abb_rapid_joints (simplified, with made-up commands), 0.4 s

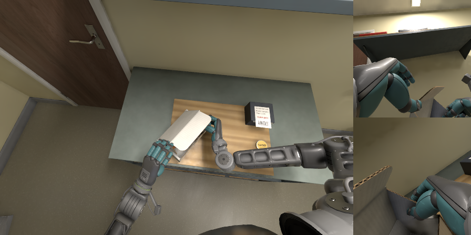R joints 14 59 -79 118 125 76 7, 416 -222 135, 82 45 -36, 51 -86 7, 0, tips 15 40 124, 23 52 126, 5 52 124, -10 44 56. L joints -23 33 -40 123 7 20 17, 311 -30 246, 48 -80 -35, -42 14 -90, 44, tips 15 -17 124, 21 -76 125, 4 -76 126, -12 -77 121. Torso joints 476. Base. Camera 212 -20 814, 34 -13 -93, -36 -93 0
T_ROB_R: MoveAbsJ [14.0,58.6,-79.0,118.3,125.0,76.0,7.4], v10, fine, tool0;
T_ROB_R: g_MoveTo 0.0;
T_ROB_R: Set_thumb [14.6,40.5,123.9];
T_ROB_R: Set_index [22.8,52.5,126.0];
T_ROB_R: Set_middle [4.9,51.9,124.3];
T_ROB_R: Set_ring [-10.0,43.5,55.6];
T_ROB_L: MoveAbsJ [-22.9,32.6,-39.6,123.2,6.9,20.4,17.0], v10, fine, tool0;
T_ROB_L: g_MoveTo 44.0;
T_ROB_L: Set_thumb [15.3,-17.0,124.2];
T_ROB_L: Set_index [20.7,-75.9,125.5];
T_ROB_L: Set_middle [3.9,-76.1,125.7];
T_ROB_L: Set_ring [-12.2,-76.6,121.3];
Set_torso [476.0];
Set_base [0.0,0.0,0.0];

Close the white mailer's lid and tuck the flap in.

T_ROB_R: MoveAbsJ [13.9,58.7,-79.0,118.4,125.1,76.0,7.4], v10, fine, tool0;
T_ROB_R: Set_thumb [19.2,74.5,105.9];
T_ROB_R: Set_index [18.2,31.5,115.7];
T_ROB_R: Set_middle [5.2,37.0,115.4];
T_ROB_R: Set_ring [-10.0,43.6,55.6];
T_ROB_L: MoveAbsJ [3.8,39.5,-51.9,126.8,10.1,3.4,29.1], v300, fine, tool0;
T_ROB_L: g_MoveTo 43.9;
T_ROB_L: Set_thumb [15.2,-17.1,124.2];
T_ROB_L: Set_index [20.3,-76.1,125.5];
T_ROB_L: Set_middle [3.9,-76.2,125.6];
T_ROB_L: Set_ring [-12.6,-76.4,121.6];
Set_base [0.0,0.1,0.0];
